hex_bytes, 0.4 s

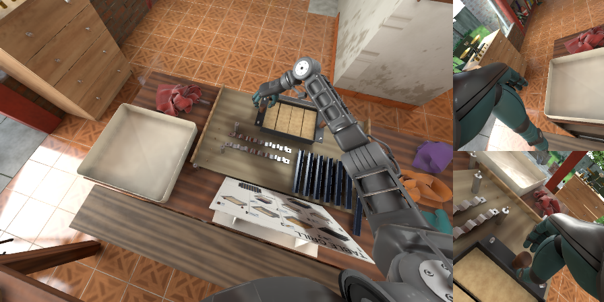R 169 612 472, -1 100 3, -99 -1 11, 40, tips 15 19 124, 24 74 125, 7 75 125, -10 40 65. L -528 335 73, 0 100 0, 26 0 -97, 96, tips 15 12 123, 21 -106 124, 4 -106 125, -13 -107 122. Base. Head -15 68. Camera 1562, 0 93 37, 100 0 0

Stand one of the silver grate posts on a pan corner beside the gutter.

7F77FB70080080080098380280C800800800800800800800800800800800800800800800800000800800800800800800800800800800800800800800800800800
